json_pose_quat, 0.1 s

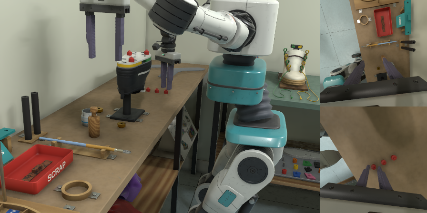R 372 -288 35, 0 0 -100, 82 -57 0, 30. L 392 362 292, 0 0 -100, 100 -1 0, 70. Base. Camera -19 1282 485, 24 -91 -32, -96 -27 4
{"right": {"position": [0.372, -0.288, 0.035], "rotation": [0.001, -0.886, -0.464, 0.002], "gripper": 0.030}, "left": {"position": [0.392, 0.362, 0.292], "rotation": [0.001, 0.711, 0.703, 0.000], "gripper": 0.070}, "base": [0.000, 0.000, 0.000]}

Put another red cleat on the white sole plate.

{"right": {"position": [0.372, -0.288, 0.020], "rotation": [0.001, -0.886, -0.464, 0.001]}, "left": {"position": [0.392, 0.362, 0.291]}}
